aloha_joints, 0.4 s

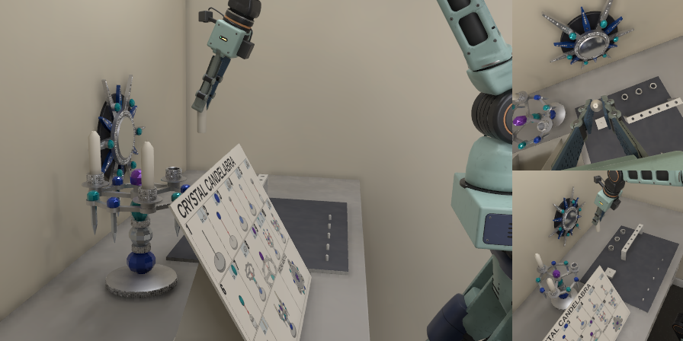R joints -14 25 -27 84 15 49 -10, 660 -62 1120, 41 -5 -91, -10 -99 1, 20. Torso joints 353. Base. Camera 338 1184 1268, 15 -96 -23, -99 -16 2
[-0.242, 0.433, -0.463, 1.472, 0.262, 0.856, -0.171, 0.14, 0.353, 0.000, 0.000, 0.000]

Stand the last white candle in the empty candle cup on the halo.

[-0.368, 0.425, -0.418, 1.472, 0.233, 0.853, -0.146, 0.12, 0.353, 0.000, 0.000, 0.000]
